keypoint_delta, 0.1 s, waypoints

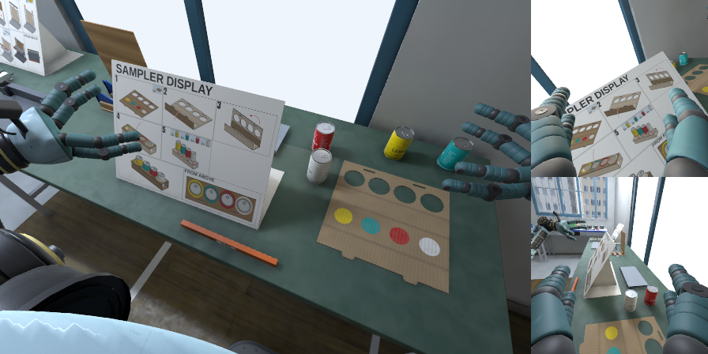R 295 270 267, -83 7 56, 55 -7 83, 112, tips 19 -66 131, 19 66 131, -19 66 131, -19 -66 131. L -263 281 359, 73 7 68, 61 39 -69, 112, tips 19 66 131, 19 -66 131, -19 -66 131, -19 66 131. Base. Head 24 52. Camera 569, 0 79 62, 100 0 0

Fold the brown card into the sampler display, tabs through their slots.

R500543499 L500543499 B500500500
